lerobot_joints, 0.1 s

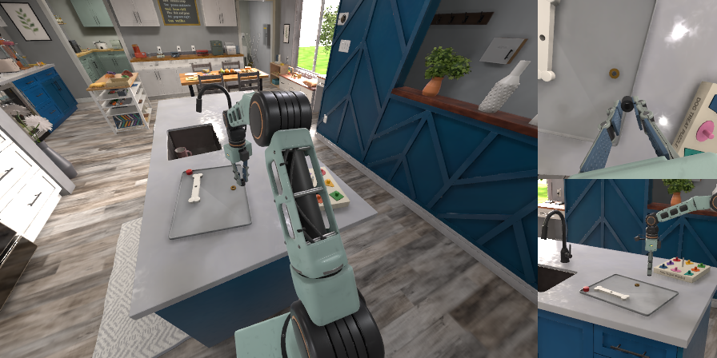R joints -1 43 8 74 -6 64 -16, 626 63 99, 1 0 -100, 44 -90 0, 24. Torso joints 404. Base. Head -16 41. Camera 1 113 629, 73 -20 -65, -27 -96 0
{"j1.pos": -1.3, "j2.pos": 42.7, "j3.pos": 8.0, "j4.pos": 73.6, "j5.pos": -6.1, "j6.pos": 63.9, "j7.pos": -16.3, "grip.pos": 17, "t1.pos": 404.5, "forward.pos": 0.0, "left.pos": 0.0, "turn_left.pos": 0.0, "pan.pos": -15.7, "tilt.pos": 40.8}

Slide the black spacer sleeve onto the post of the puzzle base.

{"j1.pos": 2.9, "j2.pos": 39.5, "j3.pos": 7.8, "j4.pos": 74.9, "j5.pos": -5.4, "j6.pos": 66.1, "j7.pos": -19.9, "grip.pos": 0, "t1.pos": 404.4, "forward.pos": 0.0, "left.pos": -0.1, "turn_left.pos": 0.0, "pan.pos": -15.6, "tilt.pos": 40.8}
